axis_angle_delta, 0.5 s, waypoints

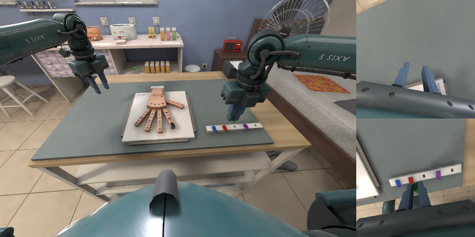R 392 -214 84, 0 0 -100, 1 -100 0, 13. L 582 274 98, 0 0 -100, 85 -53 0, 30. Base. Head -4 45. Camera 110 -6 376, 70 -5 -71, -8 -100 0

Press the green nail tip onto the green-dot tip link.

right position: -0.3 19.4 0.4; rotation: 0.20 0.08 0.98 2.0; gripper: 0.0
left position: 0.0 0.0 0.0; rotation: 0.19 0.42 0.89 0.1
base: 0.0 0.0 0.0
head: 0.1 -0.1
